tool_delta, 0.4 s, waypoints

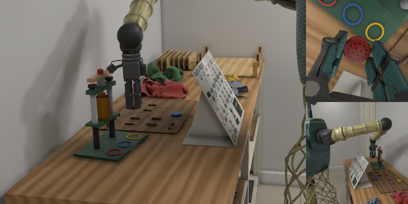R -85 479 1694, 1 100 0, 4 0 100, 41. Base. Camera 643, -1 27 96, 100 4 0

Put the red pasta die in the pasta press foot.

R553421481500501500490 B500500500
